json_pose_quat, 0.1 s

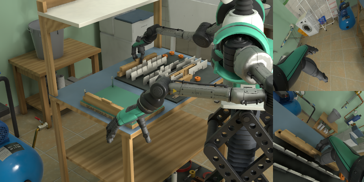R 546 -617 861, -1 -1 -100, 86 -51 0, 15, tips 15 32 124, 24 62 126, 6 62 126, -10 40 61, -21 40 55. L 336 449 1069, 0 0 -100, -100 0 0, 96, tips 15 12 123, 21 -106 124, 4 -106 125, -13 -107 122, -28 -104 102. Base. Camera 46 1548 1833, 21 -86 -47, -98 -22 -3
{"right": {"position": [0.546, -0.617, 0.861], "rotation": [0.001, 0.869, 0.495, -0.004], "gripper": 0.015, "thumb": [0.015, 0.032, 0.124], "index": [0.024, 0.062, 0.126], "middle": [0.006, 0.062, 0.126], "ring": [-0.010, 0.040, 0.061], "little": [-0.021, 0.040, 0.055]}, "left": {"position": [0.336, 0.449, 1.069], "rotation": [0.001, -0.707, 0.707, -0.001], "gripper": 0.096, "thumb": [0.015, 0.012, 0.123], "index": [0.021, -0.106, 0.124], "middle": [0.004, -0.106, 0.125], "ring": [-0.013, -0.107, 0.122], "little": [-0.028, -0.104, 0.102]}, "base": [0.000, 0.000, 0.000]}

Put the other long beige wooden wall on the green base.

{"right": {"position": [0.547, -0.617, 0.883], "rotation": [0.001, 0.869, 0.494, -0.003], "gripper": 0.000, "thumb": [0.017, 0.050, 0.118], "index": [0.023, 0.052, 0.122], "middle": [0.005, 0.053, 0.122], "ring": [-0.010, 0.040, 0.059], "little": [-0.021, 0.040, 0.053]}}
